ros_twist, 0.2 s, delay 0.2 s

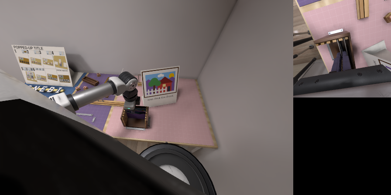R 478 254 111, -1 0 -100, 92 39 -1, 6. Base. Head 28 51. Camera 237 36 626, 55 29 -78, 47 -88 0

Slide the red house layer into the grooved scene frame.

twist: {linear: {x: 0.011, y: 0.014, z: 0.157}, angular: {x: 0.00, y: 0.00, z: 0.00}}
gripper: {position: 0.046}
cmd_vel: {linear: {x: 0.000, y: 0.000}, angular: {z: 0.00}}
head: {pan: 0.00, tilt: 0.00}
